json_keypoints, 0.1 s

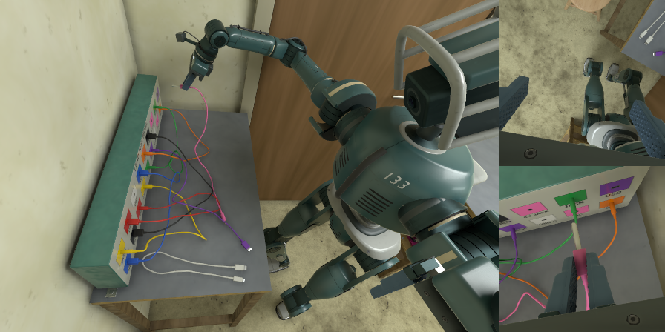R 435 -556 228, 45 -13 -88, -27 -96 0, 12. L 339 279 445, 0 0 -100, 0 -100 0, 110. Base. Camera 560 215 740, -33 -56 -76, -93 34 15
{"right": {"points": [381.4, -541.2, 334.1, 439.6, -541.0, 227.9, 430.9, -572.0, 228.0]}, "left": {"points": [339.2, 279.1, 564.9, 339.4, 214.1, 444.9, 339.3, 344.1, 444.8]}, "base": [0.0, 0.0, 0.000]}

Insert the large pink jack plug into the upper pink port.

{"right": {"points": [412.5, -503.0, 285.6, 469.9, -508.4, 179.9, 464.7, -527.7, 179.9]}, "left": {"points": [339.5, 279.5, 564.7, 339.7, 214.4, 444.8, 339.6, 344.4, 444.7]}, "base": [0.1, 0.0, 0.000]}
